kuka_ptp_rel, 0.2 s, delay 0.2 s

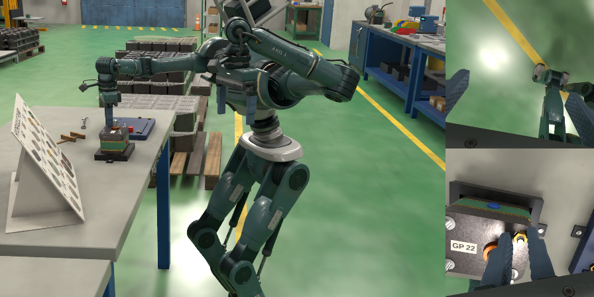R joints 75 46 -70 96 -99 101 54, 487 -232 108, 0 0 -100, -10 -100 0, 18. L joints 150 79 -122 103 106 -115 31, 351 438 294, 0 1 -100, 12 -99 -1, 110. Torso joints 389. Base. Camera 970 1476 623, -46 -82 -33, -88 48 3

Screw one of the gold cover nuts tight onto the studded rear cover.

R: PTP_REL {A1 0.59, A2 0.16, A3 -0.81, A4 0.03, A5 0.39, A6 -0.51, A7 -25.08}
